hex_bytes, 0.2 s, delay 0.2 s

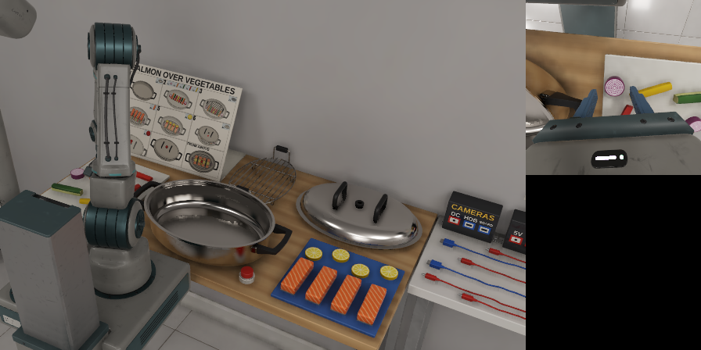R -382 1011 1350, 0 100 -1, -96 1 30, 60. Base. Camera 1067, 2 56 83, 100 -4 0

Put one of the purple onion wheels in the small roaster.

800803887800800800754800800800
